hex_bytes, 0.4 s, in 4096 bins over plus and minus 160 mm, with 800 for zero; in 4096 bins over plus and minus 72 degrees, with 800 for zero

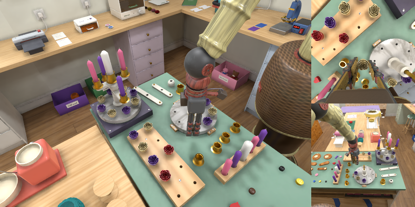R 98 547 421, -1 100 -1, 4 1 100, 34. Camera 639, -5 70 71, 100 7 0

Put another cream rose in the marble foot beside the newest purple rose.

769A1D89D800800800C98
